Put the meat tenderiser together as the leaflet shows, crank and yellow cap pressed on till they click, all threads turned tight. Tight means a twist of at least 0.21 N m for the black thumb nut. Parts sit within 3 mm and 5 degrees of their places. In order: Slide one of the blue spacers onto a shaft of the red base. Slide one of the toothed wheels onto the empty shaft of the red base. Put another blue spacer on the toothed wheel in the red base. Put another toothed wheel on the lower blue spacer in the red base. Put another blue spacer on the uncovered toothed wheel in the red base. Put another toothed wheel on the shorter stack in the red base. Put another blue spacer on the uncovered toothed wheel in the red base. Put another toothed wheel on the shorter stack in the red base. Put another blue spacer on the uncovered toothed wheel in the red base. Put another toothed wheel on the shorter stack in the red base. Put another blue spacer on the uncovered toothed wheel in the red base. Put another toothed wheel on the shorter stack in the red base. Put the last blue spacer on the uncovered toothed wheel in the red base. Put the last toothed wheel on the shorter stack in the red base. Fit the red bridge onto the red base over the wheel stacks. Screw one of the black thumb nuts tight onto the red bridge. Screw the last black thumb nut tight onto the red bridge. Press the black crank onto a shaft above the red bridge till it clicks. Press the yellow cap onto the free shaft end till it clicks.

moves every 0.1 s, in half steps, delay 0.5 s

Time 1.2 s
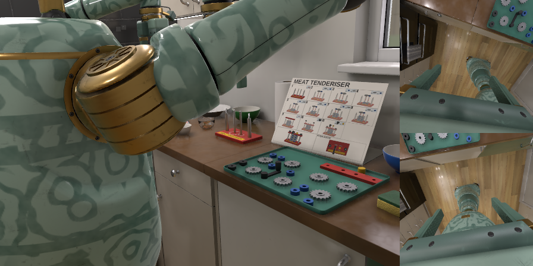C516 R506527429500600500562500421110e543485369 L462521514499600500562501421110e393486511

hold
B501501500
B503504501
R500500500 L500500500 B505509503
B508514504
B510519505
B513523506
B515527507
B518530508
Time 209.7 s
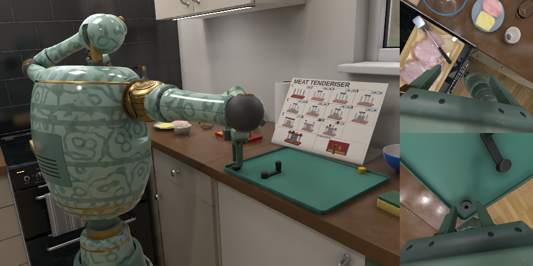C516 R522607518500600500513501401042e520547446 L389546636518596523578500437110e314524626

R496514500500520500500
R498522500
R500520500
R500514500
hold
R500502500
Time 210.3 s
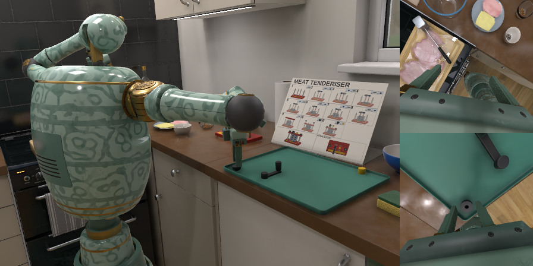C516 R522608518500600501502501400042e520547446 L389546636518596523578500437110e314524626

R500500500500502500480
hold
hold
hold
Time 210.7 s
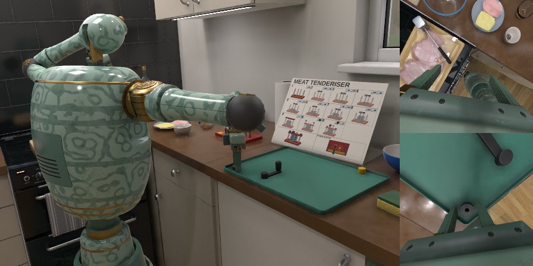C516 R522612519500600500500500400042e521547447 L389546636518596523578500437110e314524626

R500494500
R500468504500500500490
R498442516
R496440549500498500500
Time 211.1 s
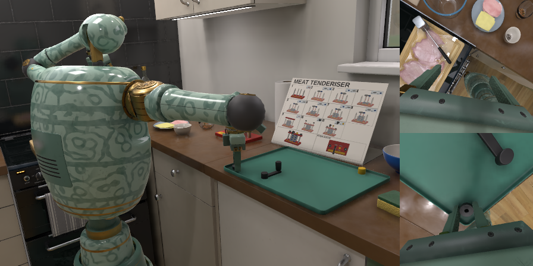C516 R522612519500600500499500400029e521547447 L389546636518596523578500437110e314524626

R493450581500494500500
R492462604500494500500e555452608
R491470610500494500500e546450615
R491476608502496500500e534458615
R491476608502496500500
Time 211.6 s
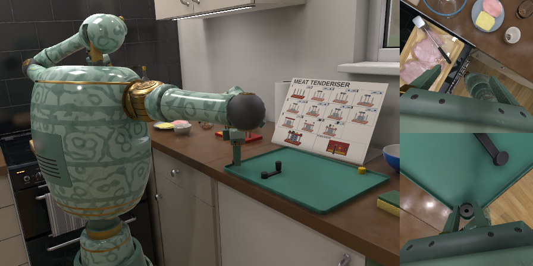C516 R522606520500600501499501400029e522546448 L389546636518596523578501437110e314524626

R491474610502494500500
R491476608502494500500
R491476608502494500500
R491474608502494500500
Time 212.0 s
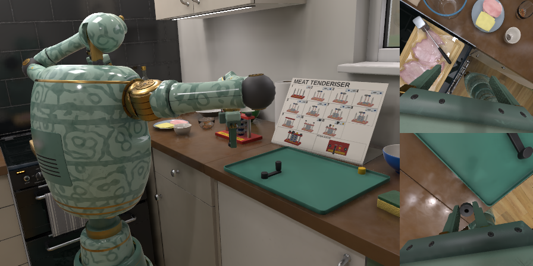C516 R520597540500600499503499400029e532537470 L389546637518596523578501437110e313523626

R493476608502496500500
R493476610502496500500
R493476610502494500500
R493474608502494500500
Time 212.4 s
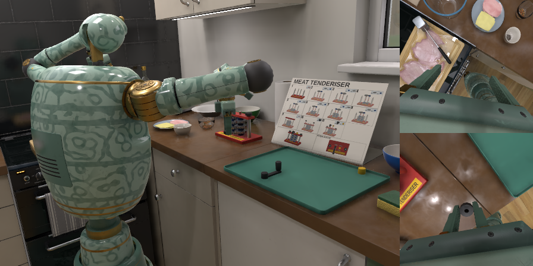C516 R518591564500600500507500400029e535531494 L389546637518596523578501437110e314524626

R493474608502494500500
R493474610502494498500
R495476609502494498500
R496478605
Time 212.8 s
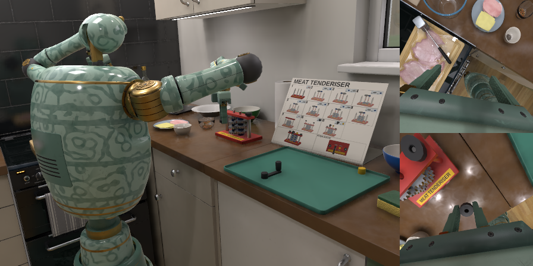C516 R516586587499600500510500401029e531527517 L389547636518596523578501437110e314524626

R496486589504496498500
R496494567
R500496536502498498500
R503498512
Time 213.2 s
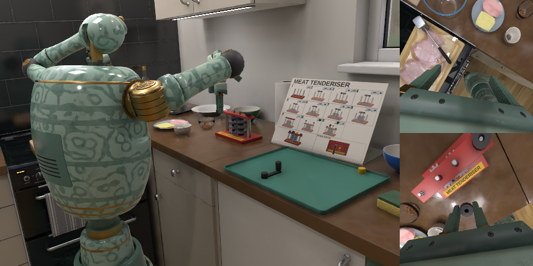C516 R514580610499600499515500401029e519525539 L389546636518596523578501437110e314524626

hold
hold
hold
hold
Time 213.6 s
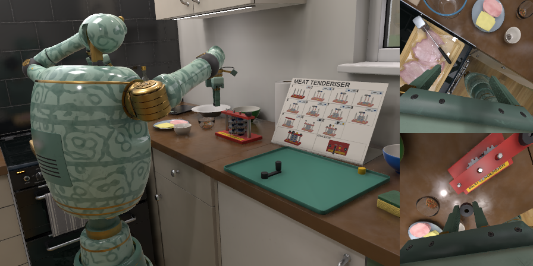C516 R512577630499600500518501402029e499528559 L389547637518596523578501437110e314524626

B501499500
B506494500
B512488500
B516484500
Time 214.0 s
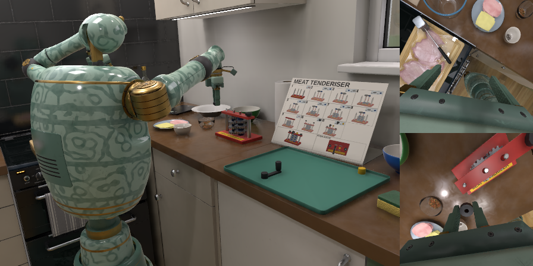C516 R513577631499600501518501402029e495529561 L389546636518596523578501437110e314524626

R506502499500500502500 B516484500
B513487500
B507493500
hold
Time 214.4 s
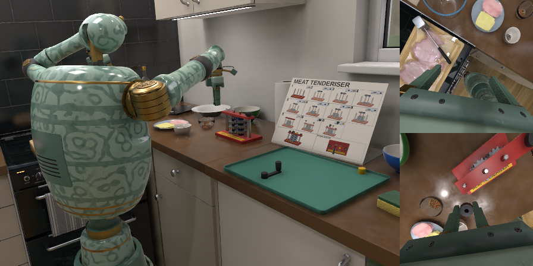C516 R513577631500600501518501402029e496529561 L390547637518596523578500437110e315524626

hold
hold
hold
R504512498
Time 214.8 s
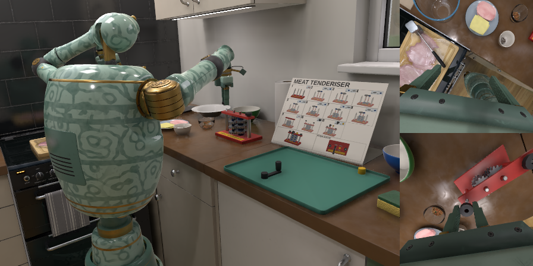C516 R524577632499600501518501402029e506529562 L400547638518596523578501437110e324524627

R502522498
R500524498
R500518498
R500514498
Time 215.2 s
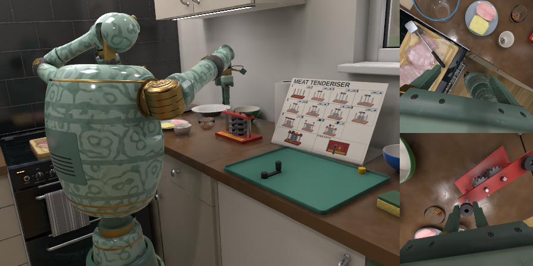C516 R523577632499600501518501402029e506529562 L400547638518596523578500437110e324524627

R500512498500508500500
R500506498500546500500
R500502498500586500500
R500502498500606500500
